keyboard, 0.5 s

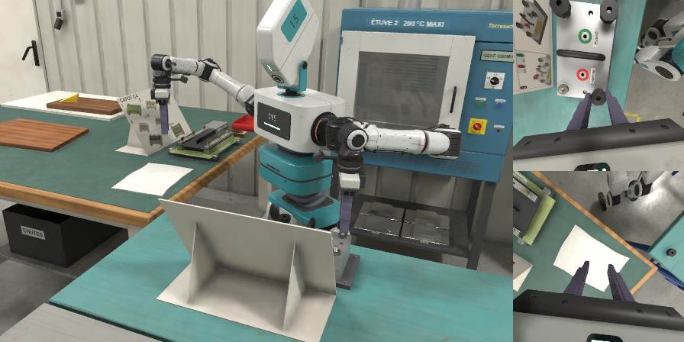R -355 499 1700, 0 100 0, 11 0 -99, 45. L 255 599 1113, 0 100 0, 12 0 99, 34. Base. Camera 1622, 1 37 93, 100 -1 0

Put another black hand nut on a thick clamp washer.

L> f8 e6 x12
